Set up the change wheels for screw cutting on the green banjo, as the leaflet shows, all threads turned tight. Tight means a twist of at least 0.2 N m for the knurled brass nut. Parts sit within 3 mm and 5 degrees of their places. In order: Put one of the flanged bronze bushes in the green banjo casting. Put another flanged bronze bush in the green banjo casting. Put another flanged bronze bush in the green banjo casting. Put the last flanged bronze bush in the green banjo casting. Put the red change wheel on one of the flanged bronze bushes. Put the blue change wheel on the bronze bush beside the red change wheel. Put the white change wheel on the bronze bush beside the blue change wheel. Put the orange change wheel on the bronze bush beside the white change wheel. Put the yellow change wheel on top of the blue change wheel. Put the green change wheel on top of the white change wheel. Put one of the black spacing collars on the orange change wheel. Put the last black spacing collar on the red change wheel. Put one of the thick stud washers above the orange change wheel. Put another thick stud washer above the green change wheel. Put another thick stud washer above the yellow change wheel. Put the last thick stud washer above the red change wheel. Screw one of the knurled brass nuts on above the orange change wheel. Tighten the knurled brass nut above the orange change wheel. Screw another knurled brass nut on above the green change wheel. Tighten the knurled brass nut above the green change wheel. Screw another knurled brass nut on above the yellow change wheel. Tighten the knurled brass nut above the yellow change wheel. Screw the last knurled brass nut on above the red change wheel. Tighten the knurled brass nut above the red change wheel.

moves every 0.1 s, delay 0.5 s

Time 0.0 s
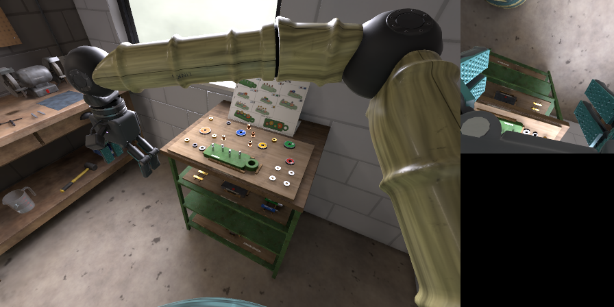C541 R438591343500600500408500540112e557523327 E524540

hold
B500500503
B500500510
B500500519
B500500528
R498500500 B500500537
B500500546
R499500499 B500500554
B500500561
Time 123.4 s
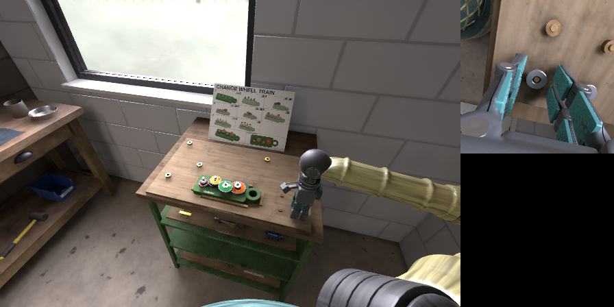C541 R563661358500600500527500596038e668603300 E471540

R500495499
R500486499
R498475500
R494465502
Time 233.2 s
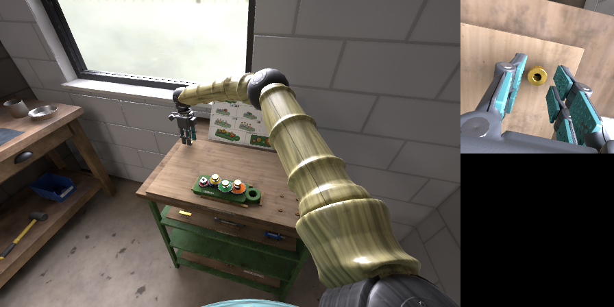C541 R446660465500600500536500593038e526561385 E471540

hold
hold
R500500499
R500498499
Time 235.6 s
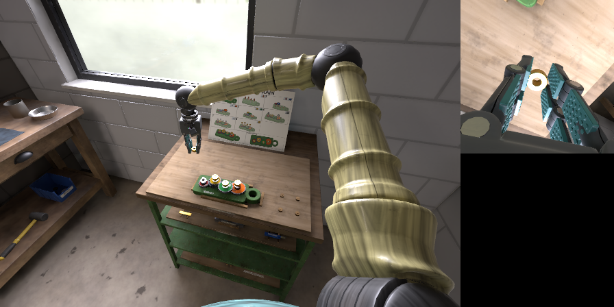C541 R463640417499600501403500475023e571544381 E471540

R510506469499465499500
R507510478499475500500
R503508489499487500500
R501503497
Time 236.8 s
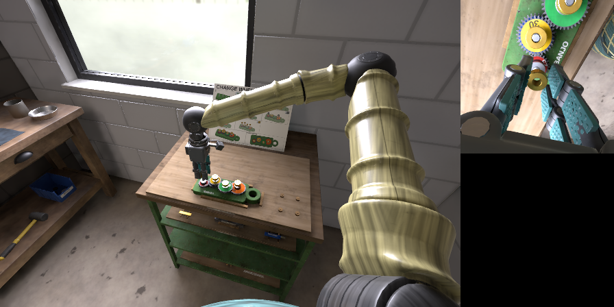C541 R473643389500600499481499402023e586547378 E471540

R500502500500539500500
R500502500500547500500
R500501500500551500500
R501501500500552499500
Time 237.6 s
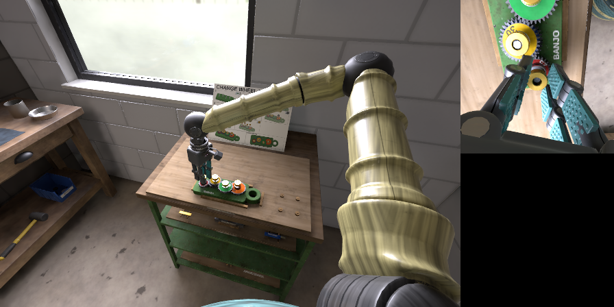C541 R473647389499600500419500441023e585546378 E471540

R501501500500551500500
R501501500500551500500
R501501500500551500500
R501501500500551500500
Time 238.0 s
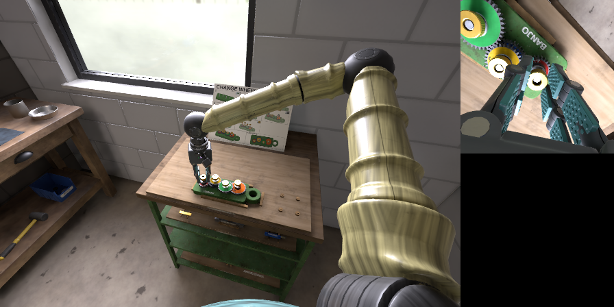C541 R473647389500600500401500515023e584544378 E471540

R501501500500551500500e497496499
R501501499500551500500
R501501499500551500500
R501501499499551499500
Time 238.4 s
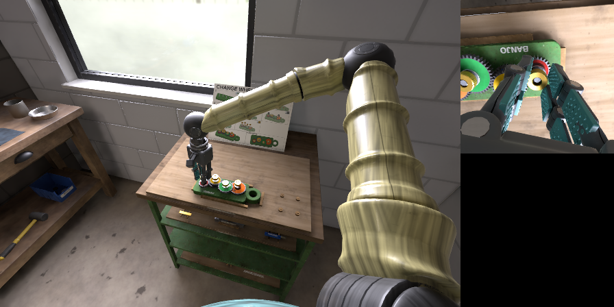C541 R473647389499600500433499574023e582540377 E471540

R501501499499551499500
R501501499500551500500
R501501499500551500500e496493499
R501501499500551500500
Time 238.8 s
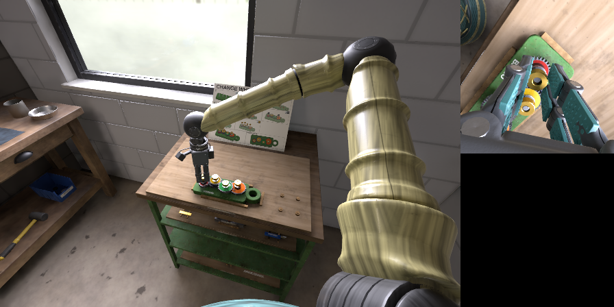C541 R473647389499600501503499600023e581537376 E471540

R501501499499551500500
R501501499499552500500
R501501499500552499500
R500501499500551499500
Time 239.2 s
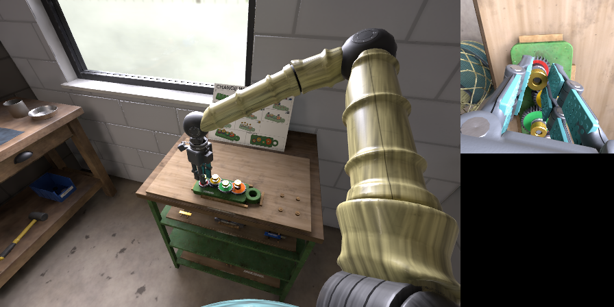C541 R473647389500600501572500569023e579533376 E471540

R500501499500551500500e493490497
R500501499500551500500
R500501499499552500500
R500501499500552500500
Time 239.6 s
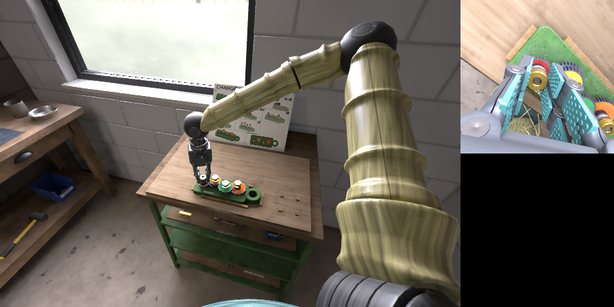C541 R473648389500600500599500489023e576529375 E471540

R500500499500551499500
R500500499500540499500
R500500499500523499500
R500500499499514500500e486485494
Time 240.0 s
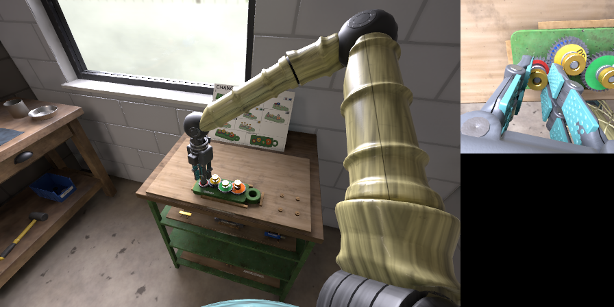C541 R473648389499600500562500422023e572524373 E471540

R499501498499512500500e467468486
R499501498500512499500e451456478
R499501499500512499500e450460477
R500501499500512499500e454468479
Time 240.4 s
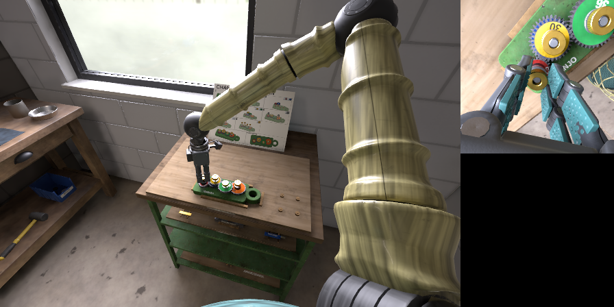C541 R473648389500600500511500401023e568518371 E471540

R500501499500511499500e458475480
R500501499500512499500e460479481
R500501499500517499500e451478476
R500501499500524499500e441478471
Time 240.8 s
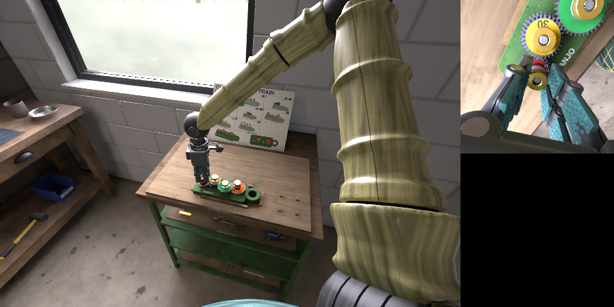C541 R473648389499600500492500400023e552502363 E471540

R500501499500521498500e453485477
hold
hold
R501501499500500500510
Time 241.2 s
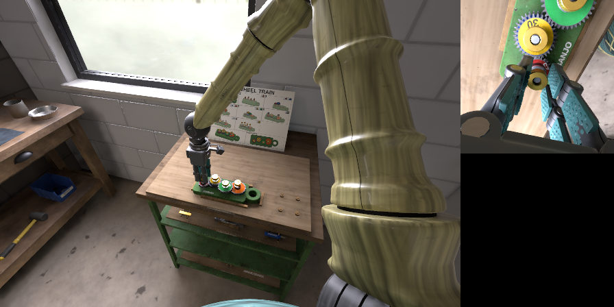C541 R473648389499600500469499405022e534492354 E471540

R500501499500500500506
hold
hold
R500499500
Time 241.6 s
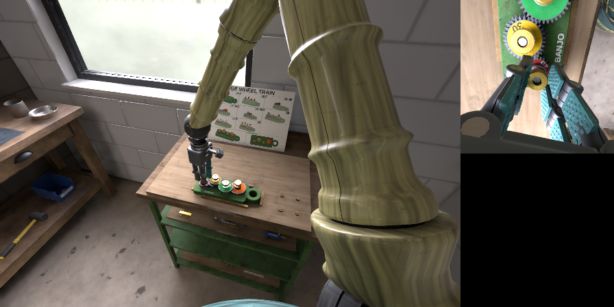C541 R473648389500600500451499413022e523488348 E471540

R500496500500495500500
R499492500500488500500
R500491500500480500500
R500493500500473500500
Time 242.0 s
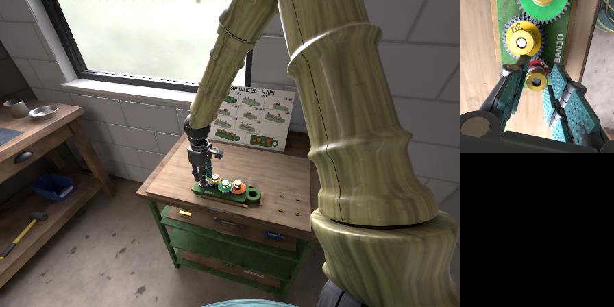C541 R473648389499600500451499413029e523488348 E471540

R500496500500465500500
R499499500500456500500e526510513
R500500500500451500500
R500500500500449500500
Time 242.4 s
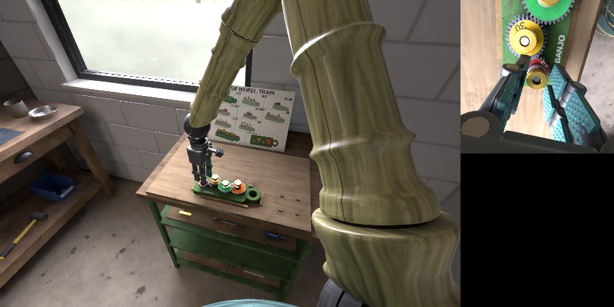C541 R473645389500600500467500405029e528488349 E471540

R500500500500449500500
R500501500500449500500
R500500500500449501500
R500500499500449501500
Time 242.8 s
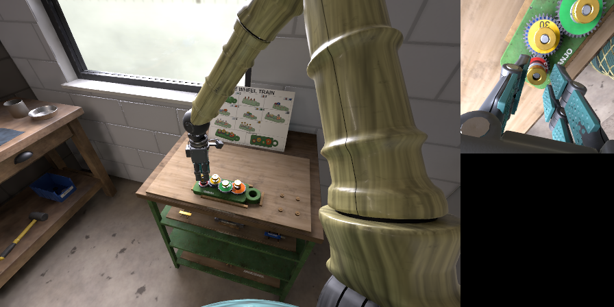C541 R473644389500600500531500405029e539492355 E471540

R500500499500448500500
R499501499500449500500e520520511
R499500500500449500500
R500500500500449500500
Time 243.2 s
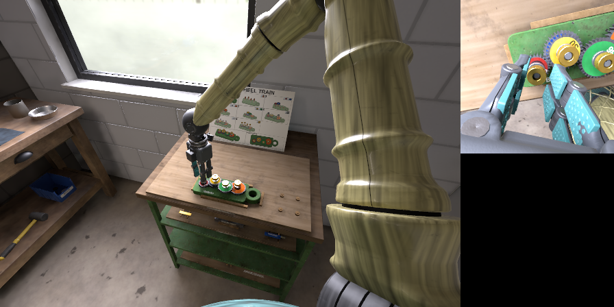C541 R473644389501600500584500446029e554502362 E471540

R500500499500448500500
R500500499500448500500
R499500500500449500500
R499500500500449500500
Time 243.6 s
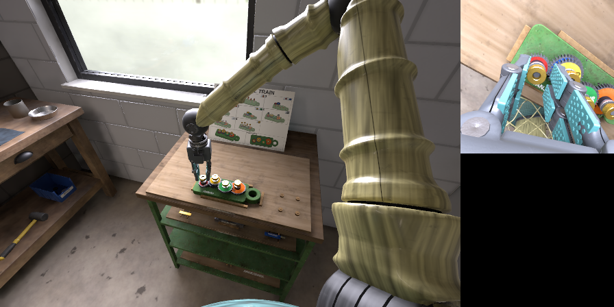C541 R473644389500600500598500521029e564510367 E471540

R500500499499448500500
R500500499499449500500
R500500500500449500500
R500500500500448500500
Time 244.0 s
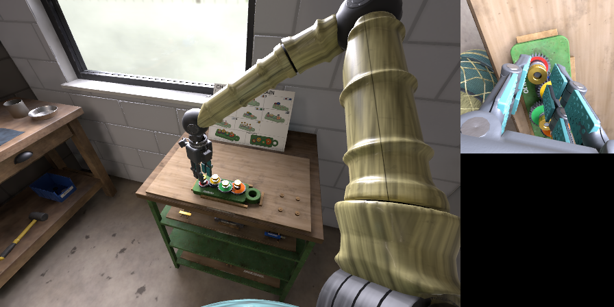C541 R473644389500600501545499589029e571519371 E471540

R500500499500448500500
R499500500500448500500
R499500500500448500500
R500500500500449500500
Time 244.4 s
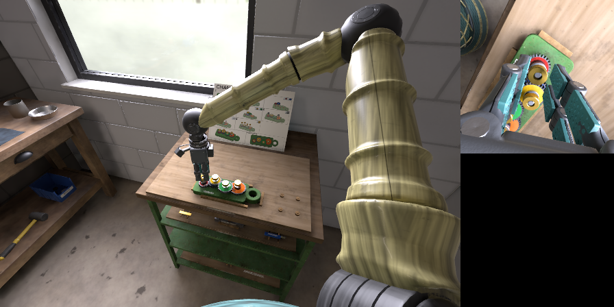C541 R473644389500600500478500598029e576526373 E471540

R500500500500449500500
R500500499500449500500
R500500499500448500500
R499499500500449500500
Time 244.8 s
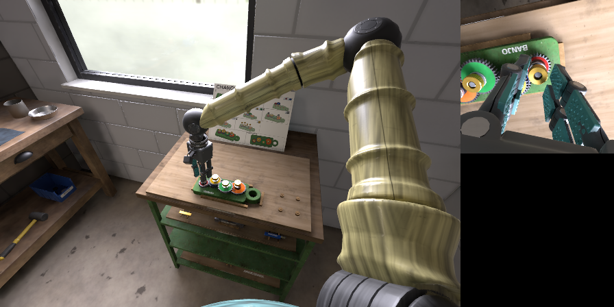C541 R473644389500600500415500552029e579531375 E471540

R500500500500448500500
R500500500500448500500
R500500500500454500500
R499500499500463500500
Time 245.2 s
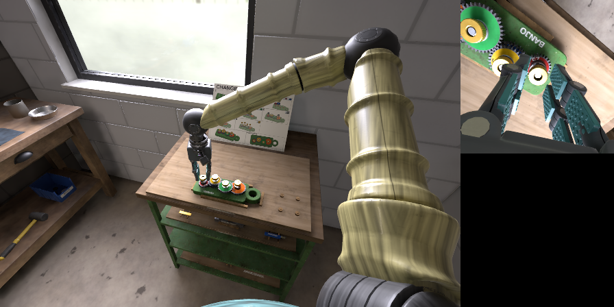C541 R473644389500600500406500467029e581536376 E471540

R499502499500474500500
R500505499500485500500
R500506500500492500500
R500506500
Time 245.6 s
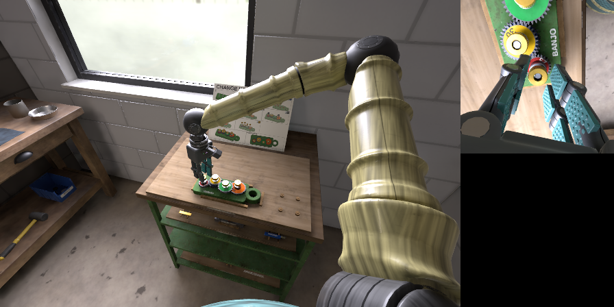C541 R473644389500600500448500415029e583539376 E471540

R500505500
hold
hold
R500499499500500500471
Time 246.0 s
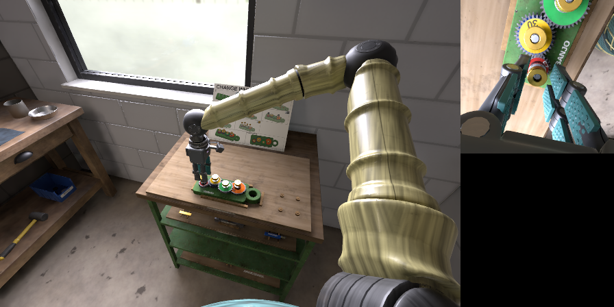C541 R473646389500600500481500402029e583541377 E471540

hold
hold
hold
hold
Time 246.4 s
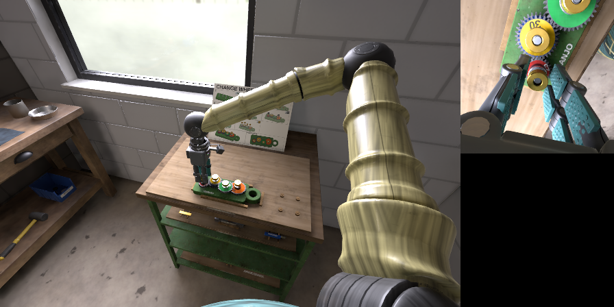C541 R473648389500600500481500402029e583542377 E471540

R499500500500509500500
R499500500500522500500
R499500500500534500500
R499500500500544500500
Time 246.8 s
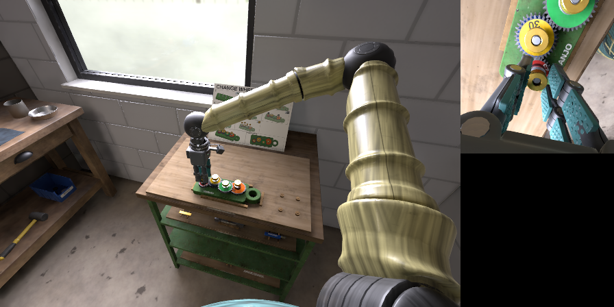C541 R474648389500600500481500402023e583541377 E471540

R499500501500549500500
R499500501500552500500
R499500501500551500500
R500500501500550500500
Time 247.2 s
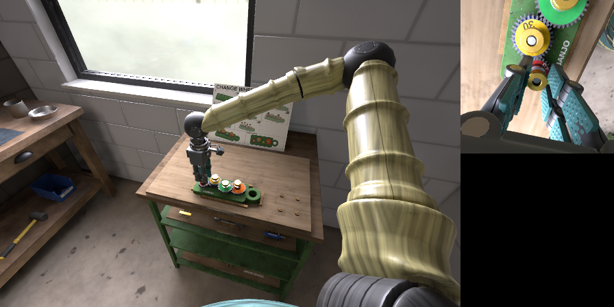C541 R473648389500600500452500412023e582540377 E471540

R500500501500551500500
R500500501500551499500
R500500501500551499500
R500499501500551500500
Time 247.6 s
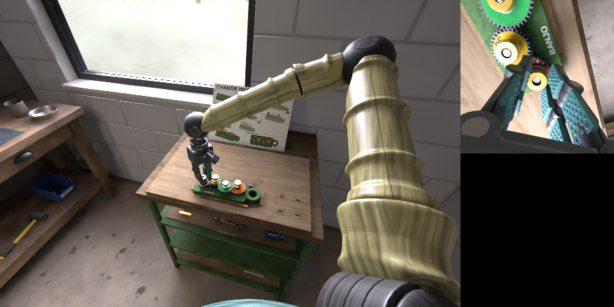C541 R473648389500600500408499460023e580537376 E471540

R500499500500551499500e495491498
R500499500500552499500
R500499500500551499500
R500499500500550499500
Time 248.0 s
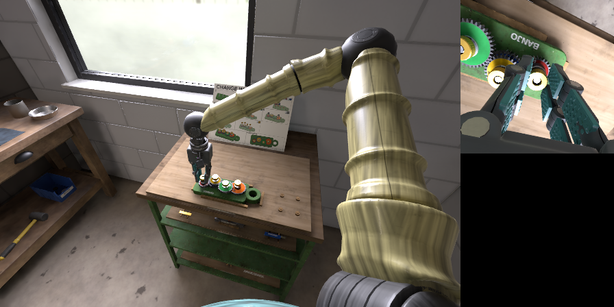C541 R473648389500600500410500543023e578532375 E471540

R501499500500550499500
R501499500500551499500
R501499499500553499500
R501499499500553500500
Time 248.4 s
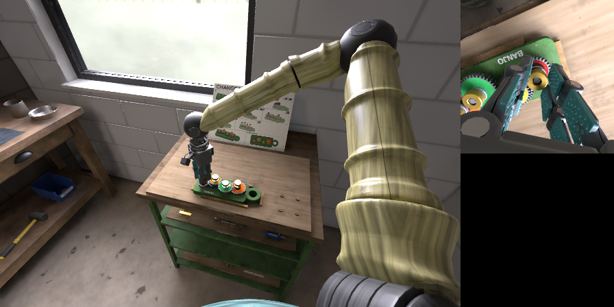C541 R473648389499600500458500591023e575528374 E471540

R500499499500552500500
R500499499500552499500
R500499499499553499500
R500499499500554499500
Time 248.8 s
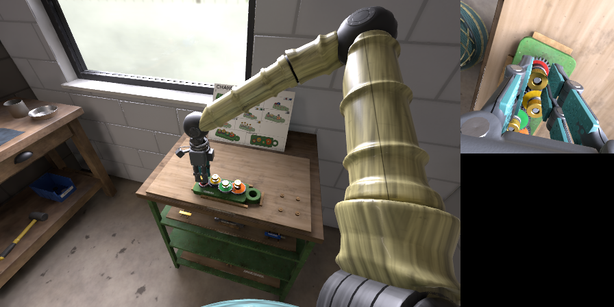C541 R473648389500600500543500590023e571522372 E471540

R500499499500553499500
R500499499500553499500
R500499499500553499500
R500499499500553499500
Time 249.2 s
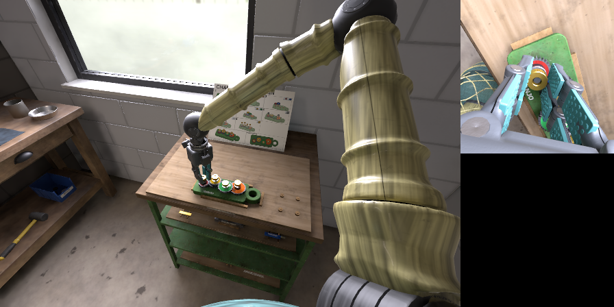C541 R473648389500600500591500540023e565515370 E471540

R500499499500553499500e469476485
R499499499500552499500
R499499499500552499500
R499499499500552499500
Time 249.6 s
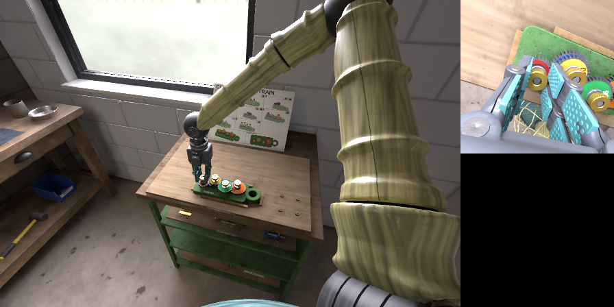C541 R473648389500600500592500462023e556507366 E471540

R499499500500552499500
R499499500500544499500e466485482
R499499500500535499500e459484478
R500499500500521500500e467488483
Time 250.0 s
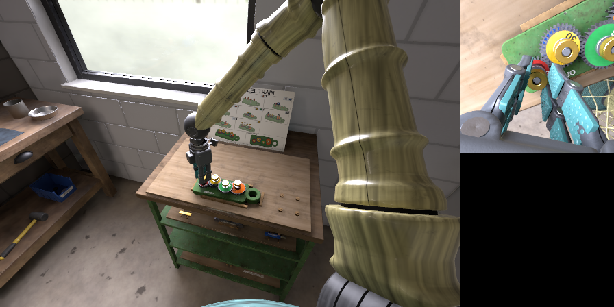C541 R473648389499600500527500404023e543497359 E471540

hold
hold
hold
R499499500500500500510
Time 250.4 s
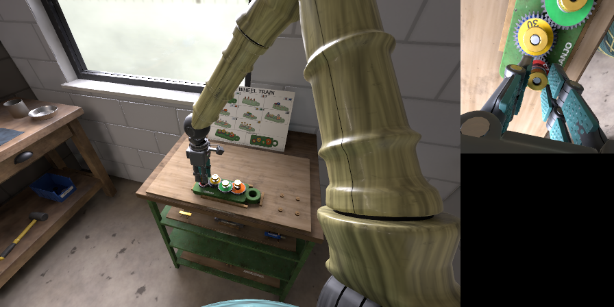C541 R473648389500600500465500406023e527490351 E471540

R499499500500500500506
hold
hold
R500498500500496500500
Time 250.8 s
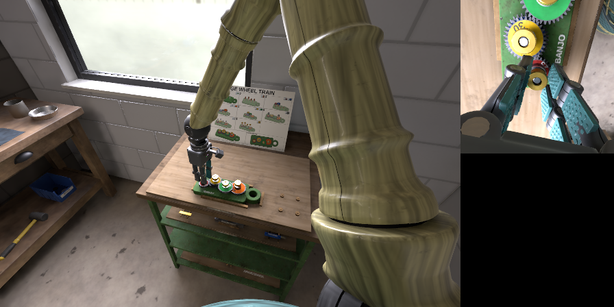C541 R473648389500600500454499411023e524489349 E471540

R500494500500489500500
R500492500500482500500
R500493499500475500500
R500496499500467500500
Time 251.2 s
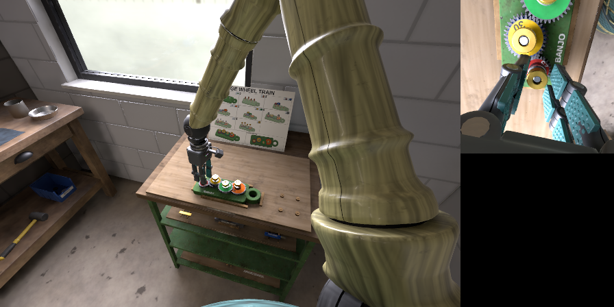C541 R473648389500600500454499411029e524489349 E471540

R500499500500457500500
R500500500500451500500
R500500500500449500500
R500500499500449500500
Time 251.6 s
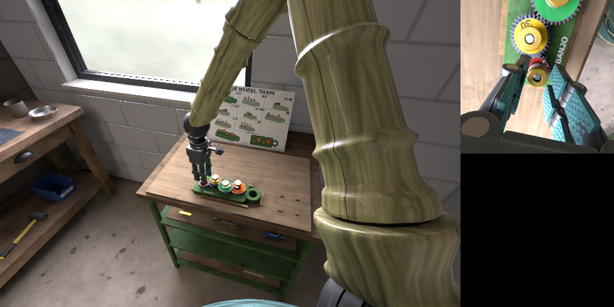C541 R473645389500600500473500404029e530489351 E471540

R499500499500449500500
R500500500500449500500
R500500500500449501500e526520512
R500500500500450501500
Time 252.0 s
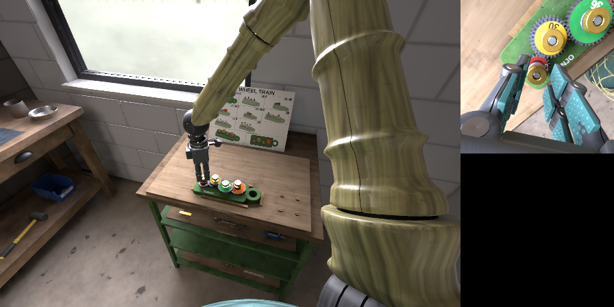C541 R473645389500600500539500408029e544495358 E471540

R499500499500449500500
R499500499500449500500
R500501500500449500500
R500500500500449500500
